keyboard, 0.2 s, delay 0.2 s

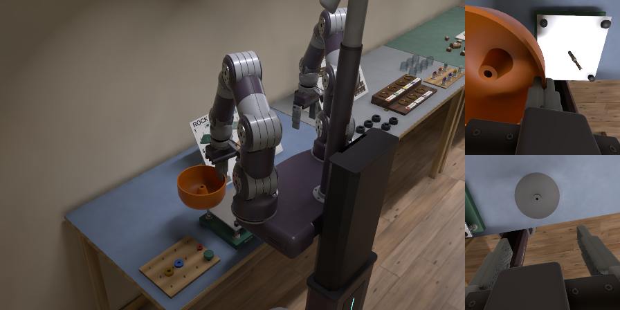R 276 913 1540, 0 100 -1, 70 0 72, 94. L -33 953 1249, 0 100 0, 83 0 56, 5. Base. Camera 1219, 0 57 82, 100 0 0

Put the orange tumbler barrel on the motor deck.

L> d1 r1 x5
